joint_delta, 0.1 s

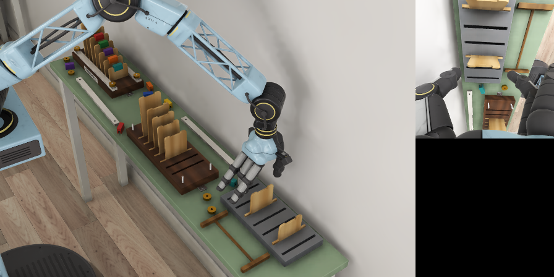R joints 27 50 -16 81 16 51 129, 692 -470 142, 0 1 -100, -100 -6 0, 97, tips 0 -61 176, 30 124 158, 0 59 178, -30 124 157. Torso joints 569. Base. Camera -60 -1420 1284, 40 66 -63, 86 -51 0

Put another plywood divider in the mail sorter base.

R503507501496502494498501t500501500i500501499m500500500r500500500
